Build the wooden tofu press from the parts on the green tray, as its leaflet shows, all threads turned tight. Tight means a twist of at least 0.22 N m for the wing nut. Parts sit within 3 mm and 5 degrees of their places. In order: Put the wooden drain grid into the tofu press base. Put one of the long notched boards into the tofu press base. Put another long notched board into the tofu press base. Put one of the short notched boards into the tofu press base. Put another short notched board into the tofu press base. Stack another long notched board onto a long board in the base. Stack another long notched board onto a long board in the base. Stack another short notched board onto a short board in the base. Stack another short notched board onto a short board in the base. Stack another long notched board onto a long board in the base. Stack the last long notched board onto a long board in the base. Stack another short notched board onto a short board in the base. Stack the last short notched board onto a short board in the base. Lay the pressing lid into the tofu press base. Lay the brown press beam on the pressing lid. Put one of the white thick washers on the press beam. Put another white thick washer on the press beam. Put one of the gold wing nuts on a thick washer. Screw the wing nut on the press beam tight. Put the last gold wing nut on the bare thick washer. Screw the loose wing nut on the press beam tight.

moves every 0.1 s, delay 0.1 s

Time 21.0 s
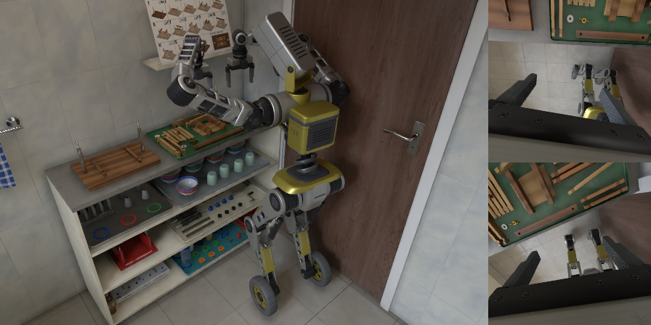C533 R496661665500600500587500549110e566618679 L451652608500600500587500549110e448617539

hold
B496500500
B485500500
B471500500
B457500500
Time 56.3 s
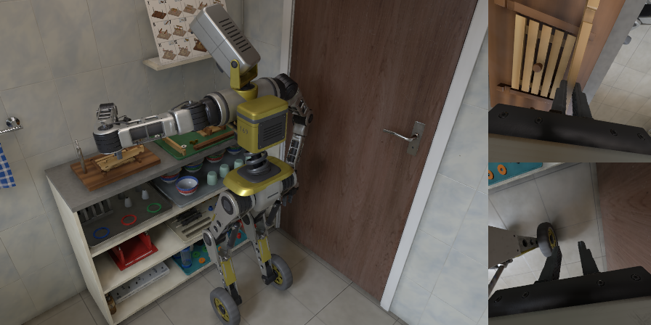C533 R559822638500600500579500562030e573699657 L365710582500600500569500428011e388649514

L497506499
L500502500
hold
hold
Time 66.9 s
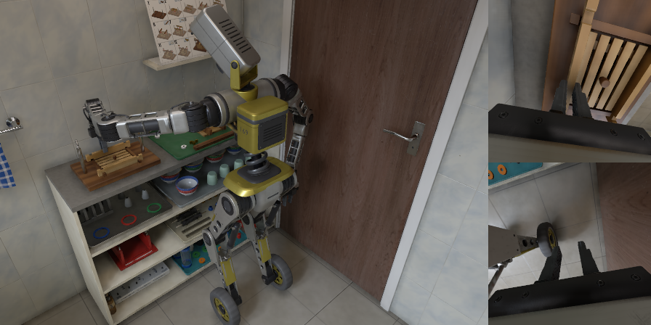C533 R559822638500600500579500562030e573699657 L343716604500600500564500423011e381654543

L500506500
L500505500
L500504500
L500503500
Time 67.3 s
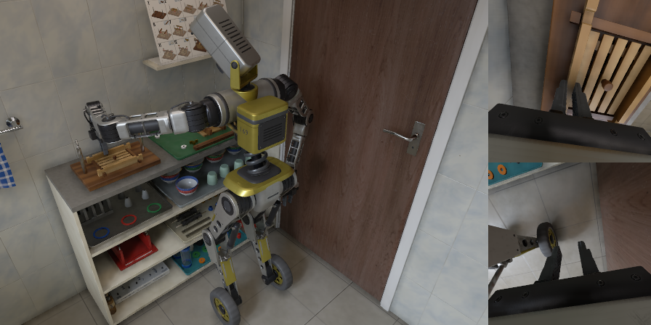C533 R559822638500600500579500562030e573699657 L343718604500600500564500423011e381655543

hold
hold
L500501500500500500511
hold
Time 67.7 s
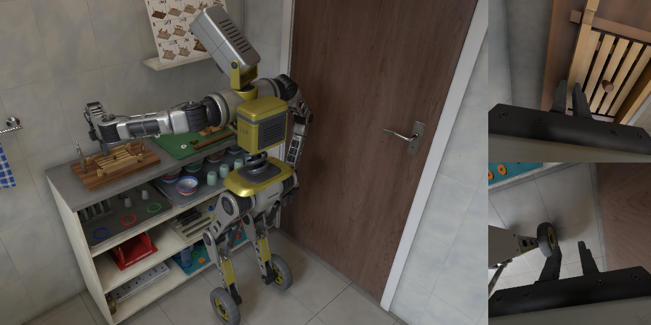C533 R559822638500600500579500562030e573699657 L343719604500600500564500423011e381656543

hold
hold
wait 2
L500491500
L501482500e499489498
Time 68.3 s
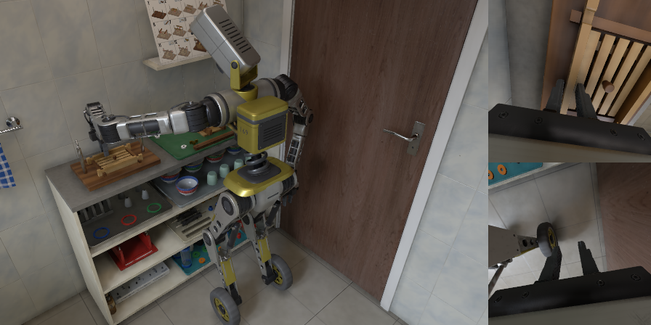C533 R559822638500600500579500562030e573699657 L343719604500600500564500423022e381656543

L503481499e499490497
L507486498500499500500
L516494496500498499500
L527498495500497500500
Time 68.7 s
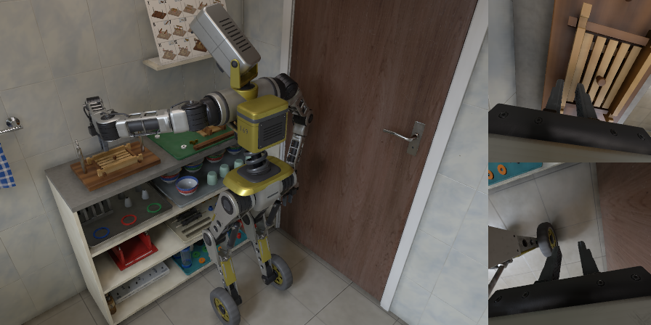C533 R559822638500600500579500562030e573699657 L345713604500600500565500424022e381653542

L538501491500495500500
L547502489500495500500
L551501488500494499500
L553499488500494499500
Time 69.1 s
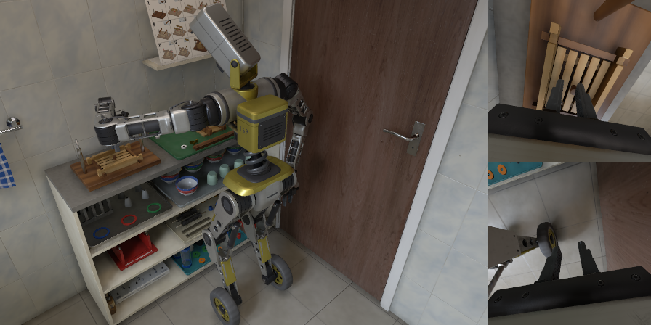C533 R559822638500600500579500562030e573699657 L360712601499600500569501428022e382652532

L552499489500494499500
L550499490500495499500
L544500496499495499500
L538500505499496499500
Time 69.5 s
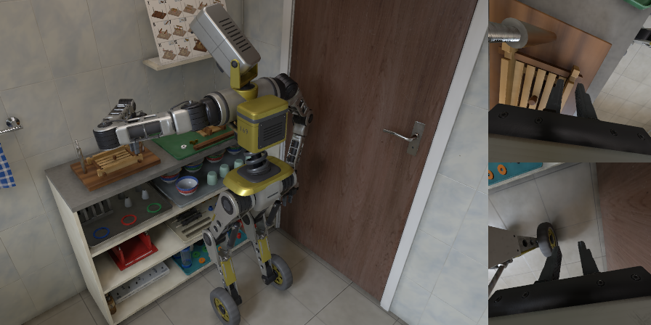C533 R559822638500600500579500562030e573699657 L382712596499600501575501434022e385651524

L535501518500497499500e494503522
L533501529500498500500e492504535
L530501539500498500500
L526501544
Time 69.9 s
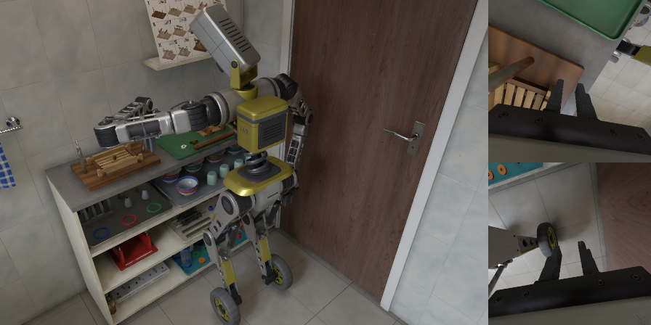C533 R559822638500600500579500562030e573699657 L396712601500600500578500438022e382653533

L520501544
L515501540500499500500
L510501531
L507501521
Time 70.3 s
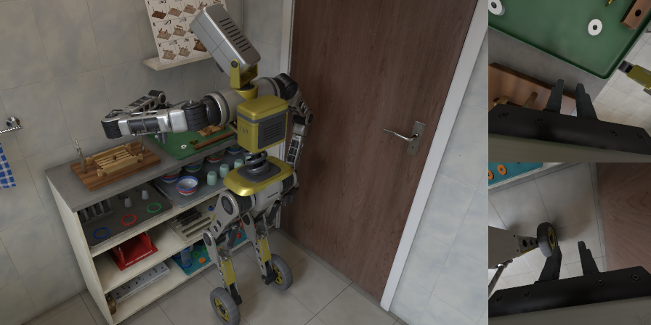C533 R559822638500600500579500562030e573699657 L407713621500600500579500439022e382657554

L503501510
hold
L500500500
hold
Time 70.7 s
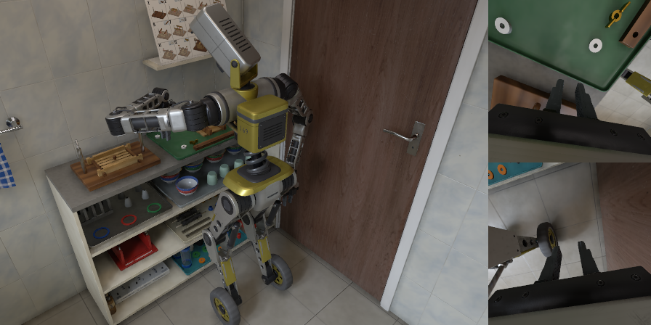C533 R559822638500600500579500562030e573699657 L409713627500600500580500439022e383657560

hold
B500500493
B500500480
B500500466
L501500501 B500500454
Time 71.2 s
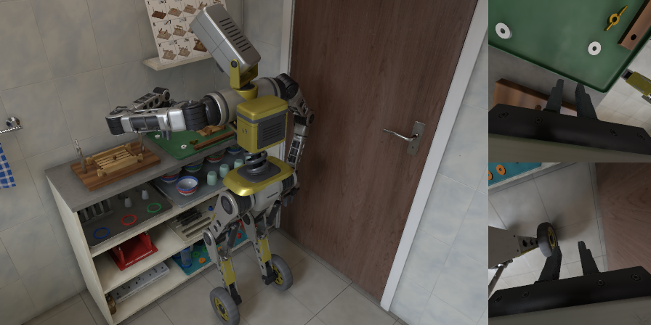C533 R560822637500600500580500560030e575699655 L410713628500600500579500438022e382657563

B500500443
R501500499 L500500501500501500500 B500500435
B500500429
L501500500 B500500427
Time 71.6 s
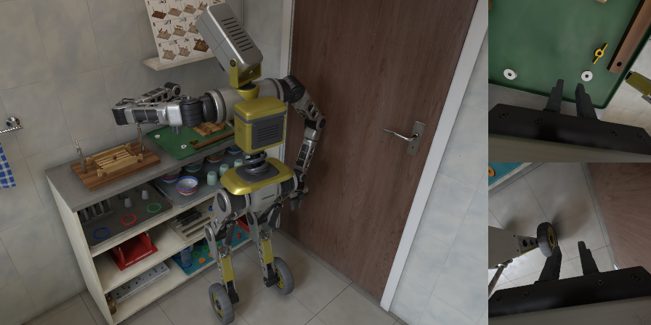C533 R571822627500600500589500546030e588699643 L421713645500600500566500425022e383658584

B500500427
L500500500 B500500429
B500500435
B500500443
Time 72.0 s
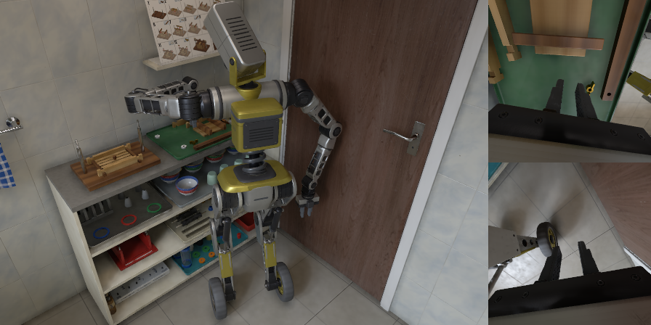C533 R582822611500600500597500525030e602699623 L440713662500600500548500412022e389658611

B500500454
R500500501 B500500466
L499500499 B500500480
hold
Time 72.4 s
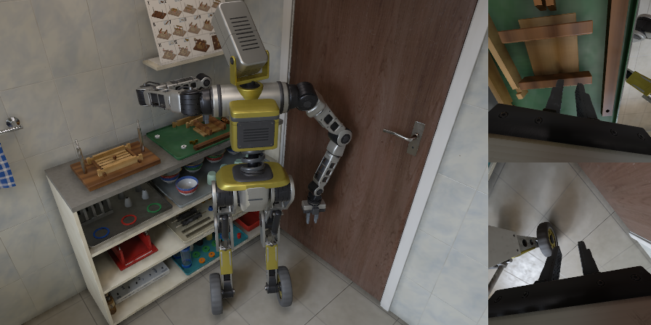C533 R586822601500600500599500512030e608699609 L452713670500600500536500407022e396658627

L499500500500499500500
hold
L500500500
hold
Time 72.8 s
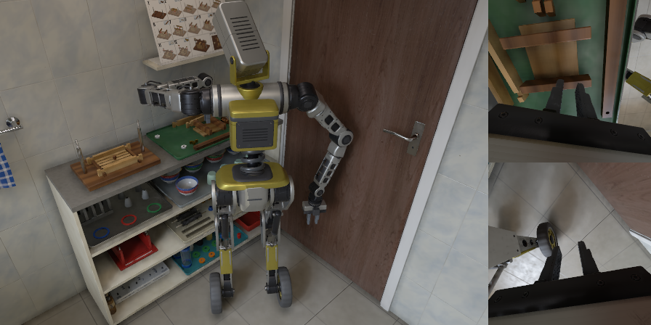C533 R587822599500600500600500509030e608699608 L454713671500600500534500406022e396657628

hold
L508501502500499500500
L518502504500498500500
L528502507500496500500
L535503509500494500500
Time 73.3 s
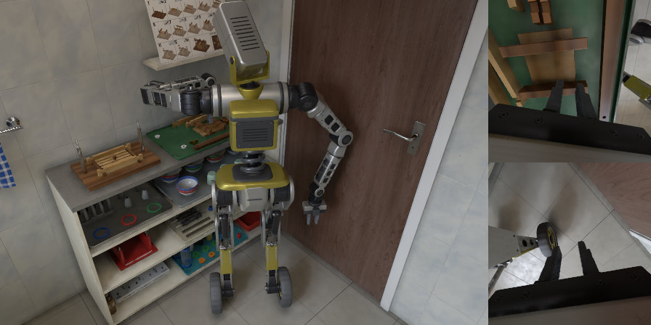C533 R587822599500600500600500509030e608699607 L459713672500600500536500407022e399658631

L542504510500492500500
L546504511500491500500
L548504512500491500500
L549504512500492500500
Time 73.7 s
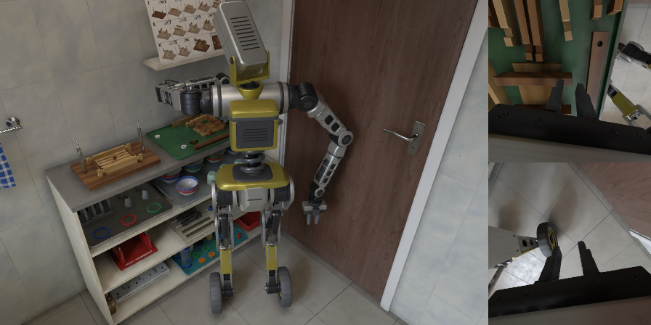C533 R587822599500600500600500509030e608699608 L475715676500600500546500411022e413661641

L549505511501492500500e544501517
L547505511501491499500
L545503512501492499500
L542502510500493500500
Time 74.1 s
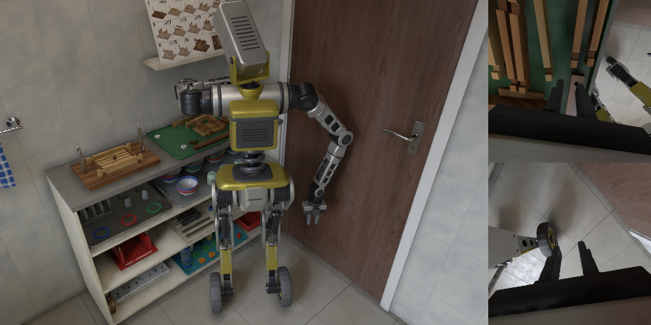C533 R587822599500600500600500509030e608699608 L496717682500600500557500418022e432662649

L535501508500494500500
L527502506501495499500
L516505504501497499500
L508508502
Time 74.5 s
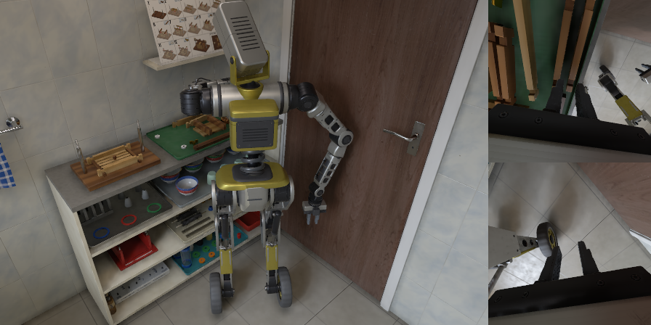C533 R587822599500600500600500509030e608699607 L511718685500600500565500424022e448663651

L503506502
hold
L500500500500500500500
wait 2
L500504500
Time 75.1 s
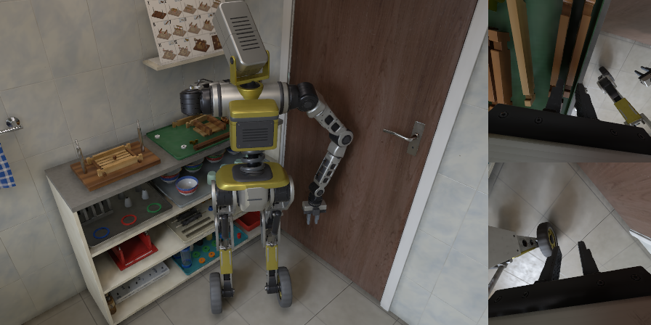C533 R587822599500600500600500509030e608699607 L514720686500600500565500424022e451664651

L500508499
L500510499
L500509500
L500508500
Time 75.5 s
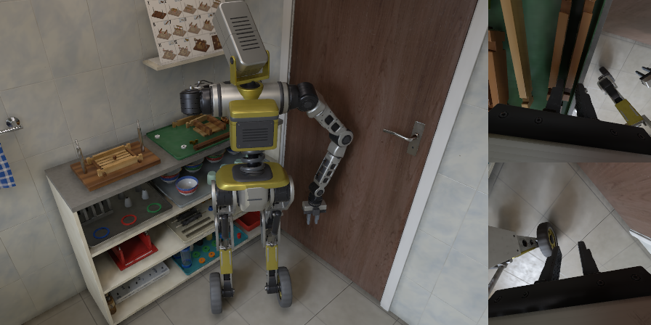C533 R587822599500600500600500509030e608699607 L514723686500600500565500424022e451665650

L500505500
L500503500
hold
L500500500500499500500
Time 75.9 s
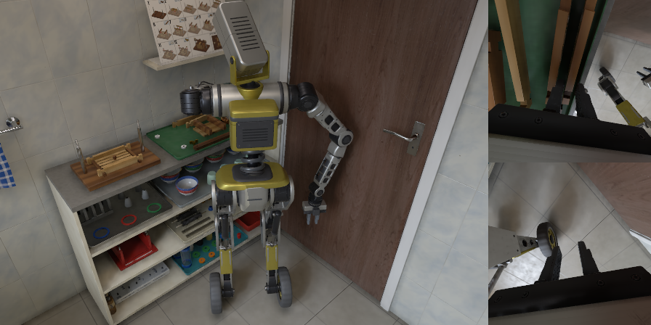C533 R587822599500600500600500509030e608699607 L514725686500600500565500424022e451666650

hold
hold
L500500500500500500478
hold
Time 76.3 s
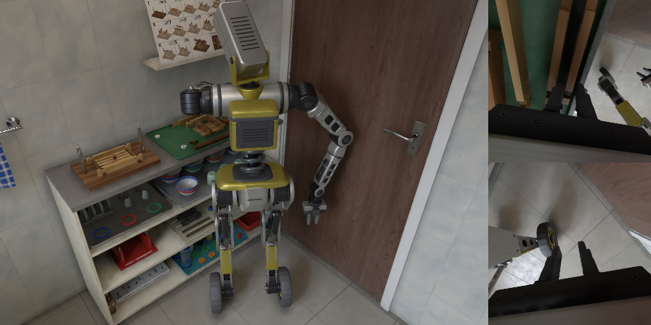C533 R587822599500600500600500509030e608699607 L514725686500600500566500425020e451666650

hold
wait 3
L500491500
L500482500
L496480498500499500500e492488503
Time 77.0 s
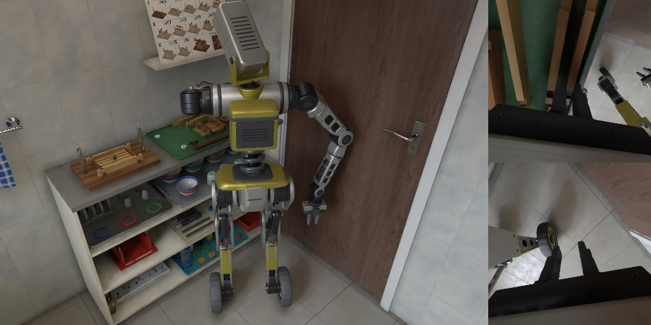C533 R587822599500600500600500509030e608699607 L514725686500600500566500425011e451666650

L490483495500498500500
L480484490500495500500
L469484485500491500500
L459484480500488500500
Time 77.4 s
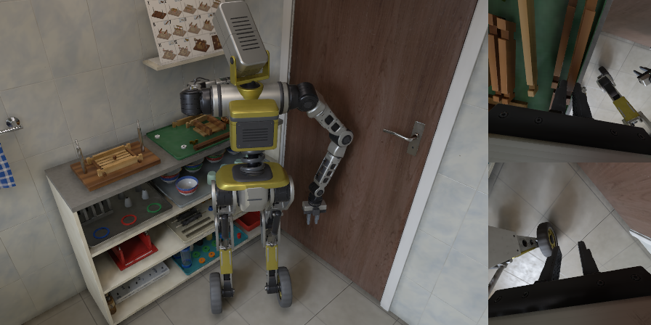C533 R587822599500600500600500509030e608699607 L509716684500600500569500427011e445662651

L454483478499487500500
L452483477499486500500
L451483477499486500500e452493483
L451483477499486500500
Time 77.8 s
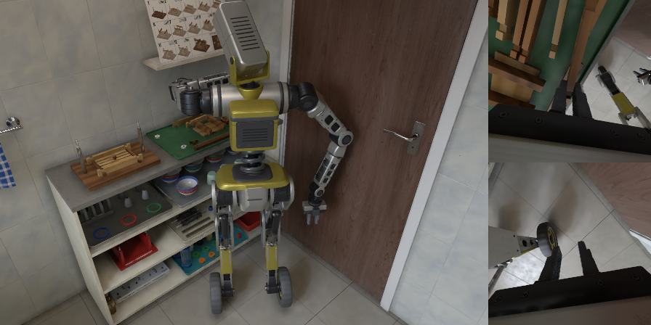C533 R587822599500600500600500509030e608699607 L490709674500600501581500442011e424661646

L451482478499487501500
L451481479499487501500
L451481479499487500500
L451482479500486500500
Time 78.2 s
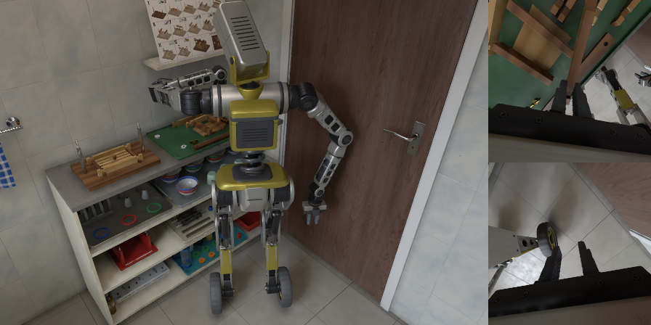C533 R587822599500600500600500509030e608699607 L469701665500600500591500459011e404658636

L451482479500486500500
L451482479499487500500
L451482479499487500500
L451483478499487501500
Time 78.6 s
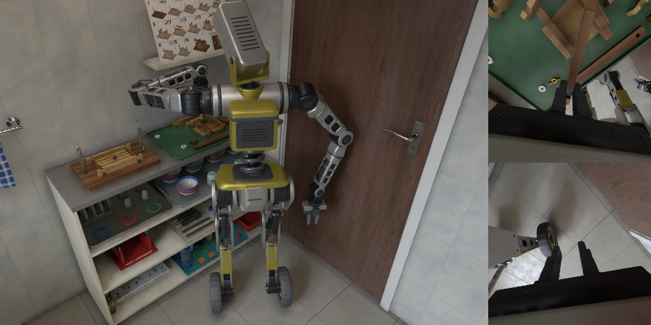C533 R587822599500600500600500509030e608699607 L451694656501600501597500476011e388653619

L451483477500486501500
L452483476500486500500
L454484474500487500500
L455484472499487500500
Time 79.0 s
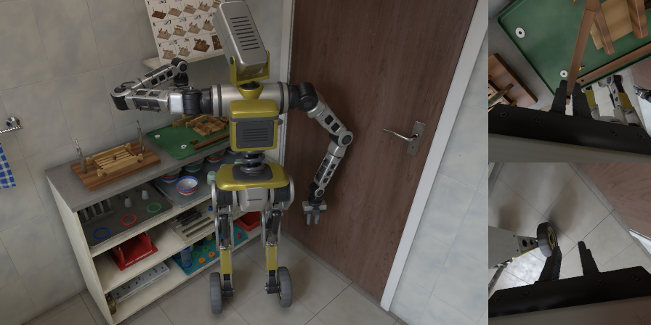C533 R587822599500600500600500509030e608699607 L427685645500600500600500499011e377648595

L456484470499486501500
L456485468500486501500
L457486466500486500500e507491443
L459486465500486500500
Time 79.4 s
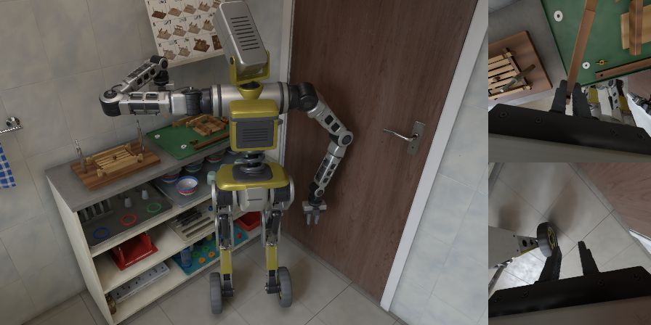C533 R587822599500600500600500509030e608699607 L408679632500600500598500519011e376642569

L460488465500487500500
L461491465499488500500e520482452
L464494466499489501500e524473456
L472500471500490501500e523477466
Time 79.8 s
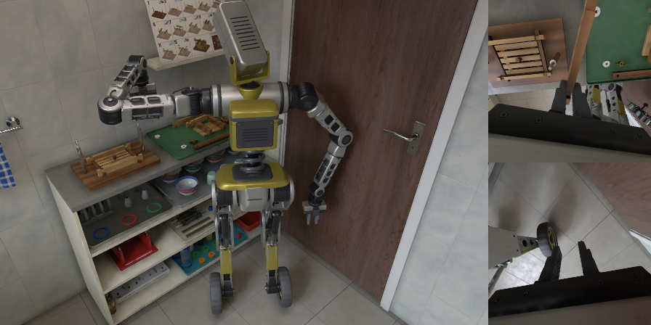C533 R587822599500600500600500509030e608699607 L391674616501600500592499538011e383637547

L479509476500491501500e519488473
L485522479500491500500
L490533482500490500500
L494543485500490500500
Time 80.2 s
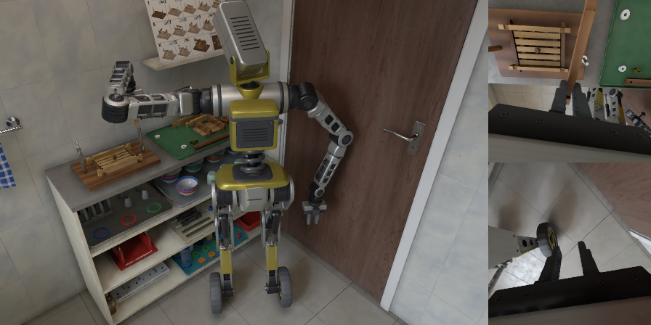C533 R587822599500600500600500509030e608699607 L381678605500600500586500551011e392631534

L498550487500491500500
L500549491500493501500e503503496
L500543495500495501500e498505501
L500533498500497500500
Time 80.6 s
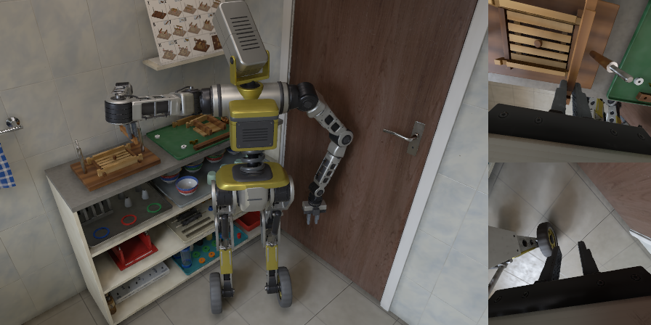C533 R587822599500600500600500509030e608699607 L379698599500600500578500562011e395631530

L500522499
L501511500
hold
L500500500
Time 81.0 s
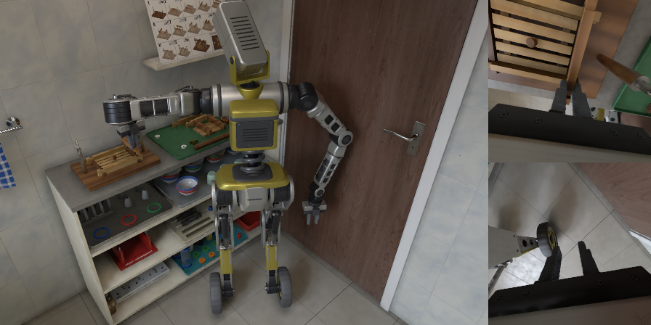C533 R587822599500600500600500509030e608699607 L379708599500600500577500564011e394632531

hold
hold
L501503500
L501506500
L501508500
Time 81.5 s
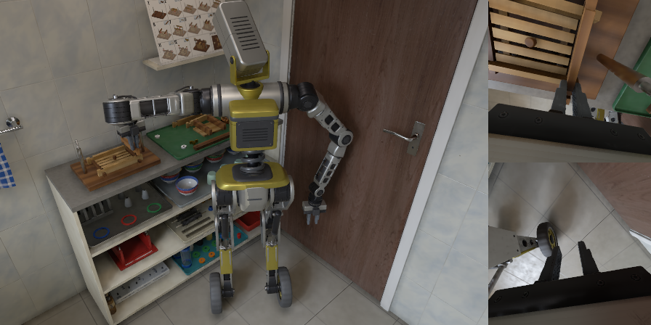C533 R587822599500600500600500509030e608699607 L380710599500600500577500564011e394632532

L500509500
L499508500
L500507500
L500506500
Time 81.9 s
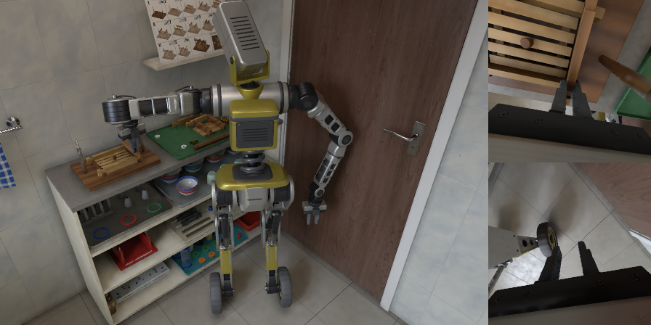C533 R587822599500600500600500509030e608699607 L380713599500600500577500564011e393632533

L500505500
L500504500
L500503500
hold
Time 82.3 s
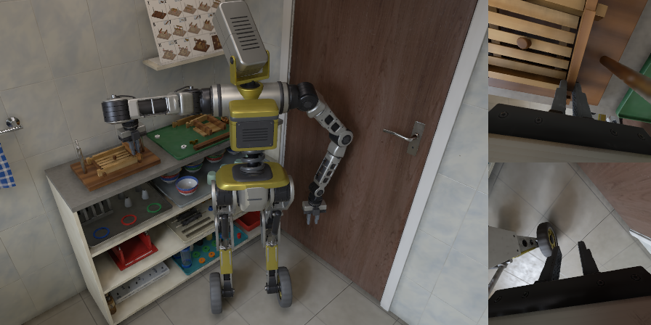C533 R587822599500600500600500509030e608699607 L380715599500600500577500564011e392632533

hold
L500500500500500500511
hold
hold
hold
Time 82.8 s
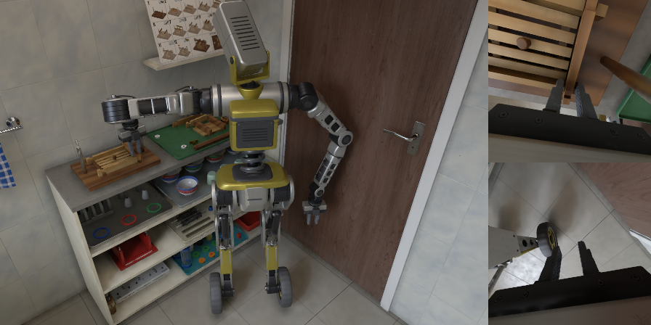C533 R587822599500600500600500509030e608699607 L380716599500600500577500564022e392632533

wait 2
L501490500
L501479500e506501492
L503468502500502500500
L506461506500504500500
